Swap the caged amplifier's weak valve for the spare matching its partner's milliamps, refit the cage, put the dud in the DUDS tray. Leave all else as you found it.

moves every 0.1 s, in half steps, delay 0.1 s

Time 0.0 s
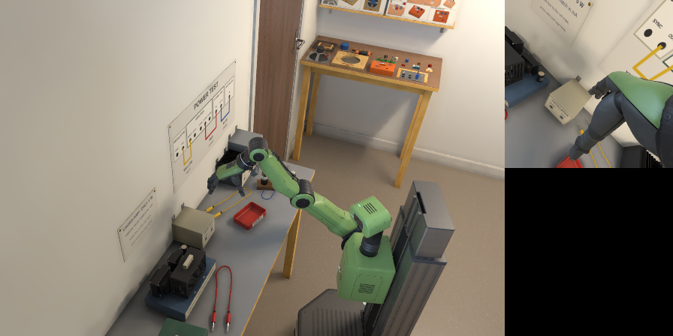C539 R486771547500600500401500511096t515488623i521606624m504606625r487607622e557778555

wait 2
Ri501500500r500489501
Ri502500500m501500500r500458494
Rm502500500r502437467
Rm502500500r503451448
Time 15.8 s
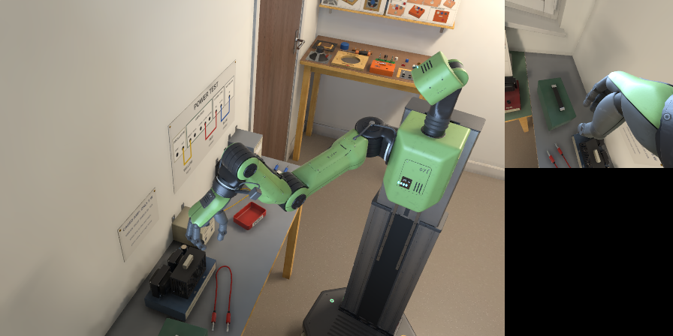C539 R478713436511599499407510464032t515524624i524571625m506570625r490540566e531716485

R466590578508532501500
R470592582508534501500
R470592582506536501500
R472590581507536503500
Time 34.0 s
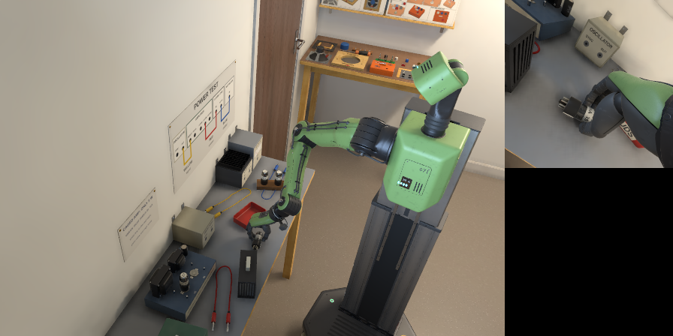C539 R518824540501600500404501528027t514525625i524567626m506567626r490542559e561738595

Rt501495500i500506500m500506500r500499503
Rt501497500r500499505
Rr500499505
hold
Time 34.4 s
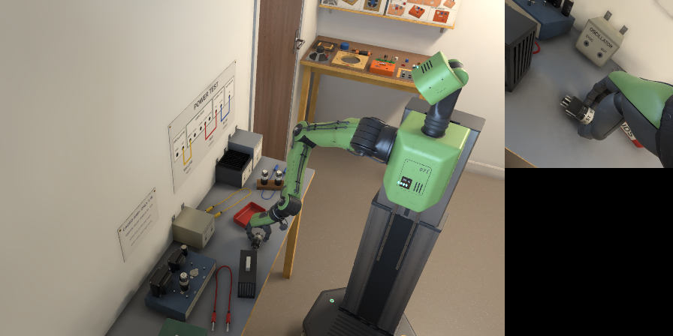C539 R518824540501600500404501528038t515521625i524573626m506573626r490541563e561738595

R500498500500498500500r500499502
R500482500500494502500
R496462501499488504500r500500501
R480452501501482506500
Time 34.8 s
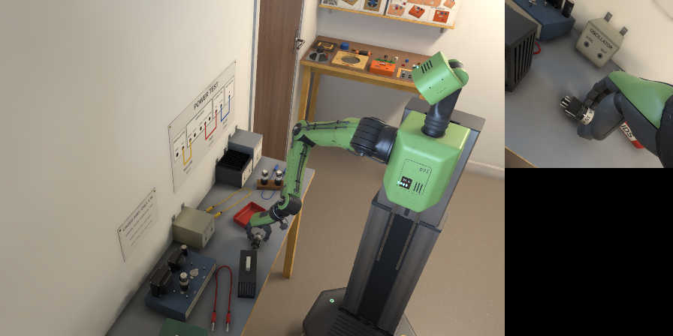C539 R518821540500600500403500525038t515520625i524574626m506574626r490540566e556732596

R461456496503474506500
R440468481503462504500
R428480467504452499500
R433494460505448493500
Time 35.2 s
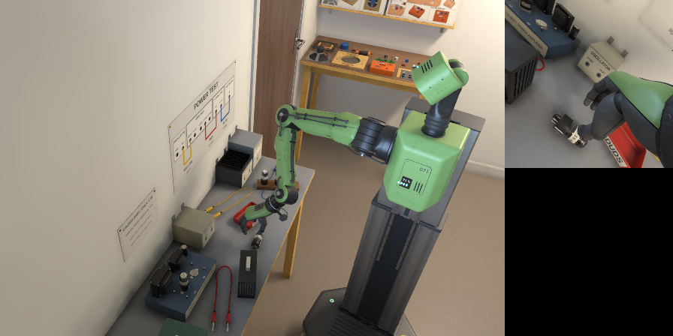C539 R508813538496600501400496502038t515520625i524574626m506574626r490540566e535710586

R445502458504448487500
R454506465504448485500
R463508473502448486500
R473508484499448484500
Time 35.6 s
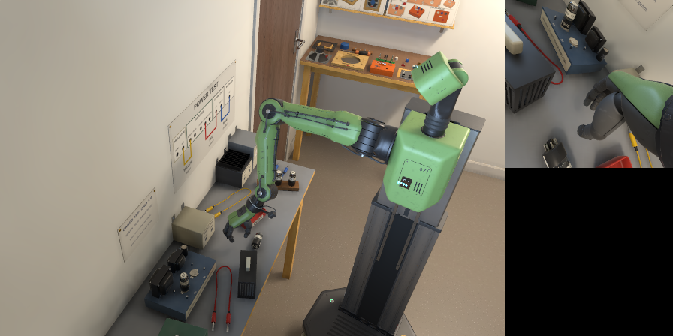C539 R497814530504600504407506464039t515520625i524574626m506574626r490540566e525701574

R481504493496448485500
R488502502494450485500
R496500511491452483500
R503496522487454484500
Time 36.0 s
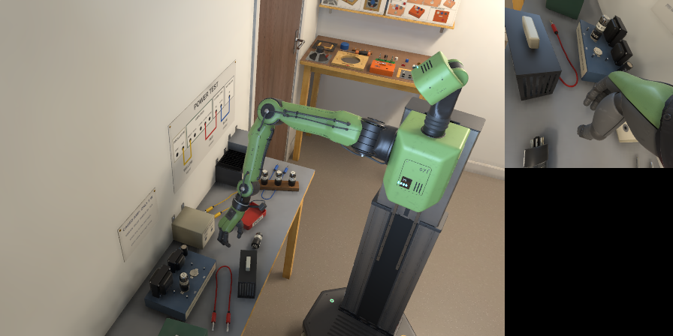C539 R493814529514599505428514432039t515520625i524574626m506574626r490540566e525701574

R509492531486456486500
R512488541482456489500
R518486548480458491500
R521482557478460491500
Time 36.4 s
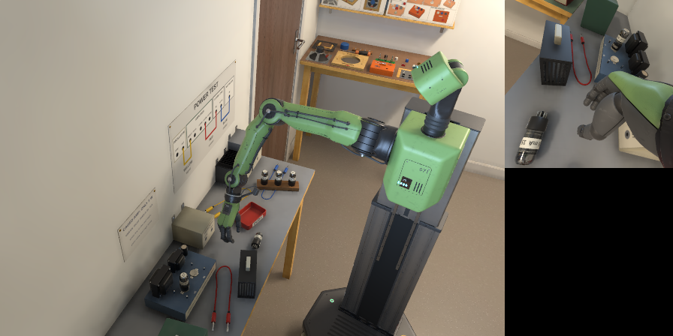C539 R495813536522597500455510411039t515520625i524574626m506574626r490540566e529704579

R525478567478462491500
R527474579477466494500
R528470591477470496500
R530466601477474497500
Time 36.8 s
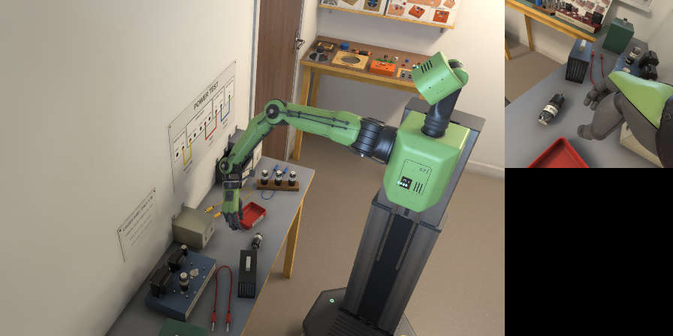C539 R500808551528596490481496402039t515520625i524574626m506574626r490540566e533708585

R531464608480478499500
R530464615482484503500
R530464617487490506500
R529466617493496507500
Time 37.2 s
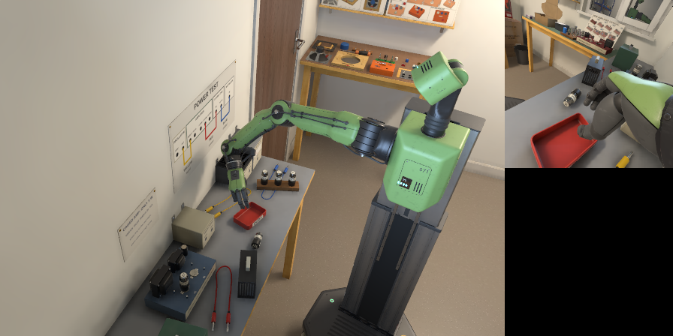C539 R506801574528594481495481402039t515520625i524574626m506574626r490540566e540713591

R526468615500502510500
R526472615504506512500
R528476615508510515500
R527482609512512514500
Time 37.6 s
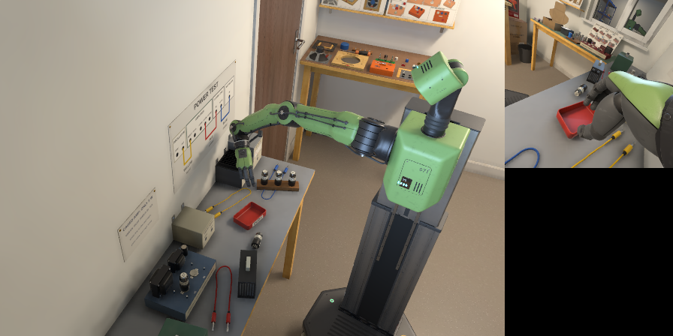C539 R511794599519596480494480402039t515520625i524574626m506574626r490540566e547717596

R526486599514512514500
R521488582514512512500
R516492562514510510500
R509498533
